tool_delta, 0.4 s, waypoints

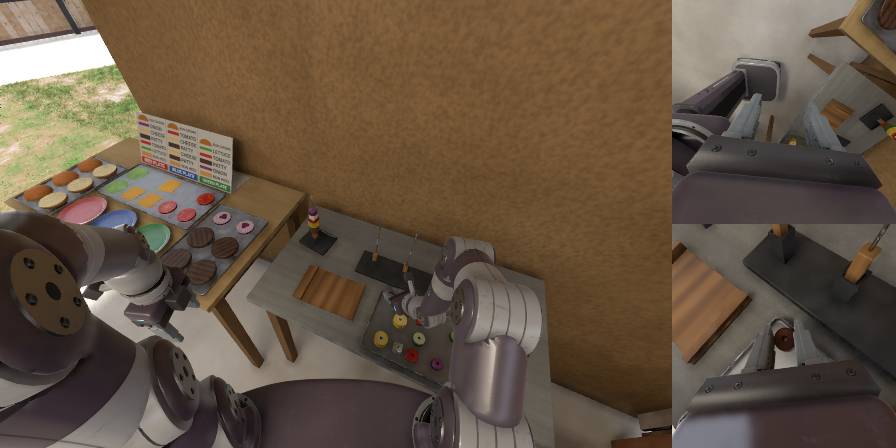R 197 868 466, -29 71 64, 91 -1 42, 29. L -308 525 226, 0 100 0, 10 0 99, 60. Base. Camera 907, 0 73 68, 100 0 0

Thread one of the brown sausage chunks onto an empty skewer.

R548502464500500500496 L500500500 B500500500
